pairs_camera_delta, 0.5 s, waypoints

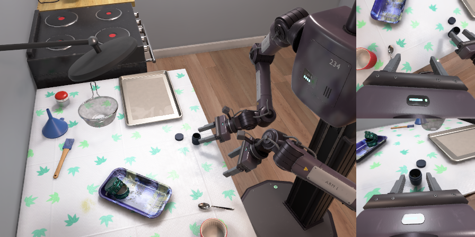R 100 72 1381, -90 31 32, 1 -69 72, 56. L 185 164 1153, -58 45 68, 30 -66 69, 80. Camera 1053, -1 -72 -69

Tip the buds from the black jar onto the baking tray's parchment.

R: position x=-17 y=+19 z=+18 rotation rx=-0.1 ry=-0.4 rz=-0.4 | L: position x=+0 y=+0 z=+0
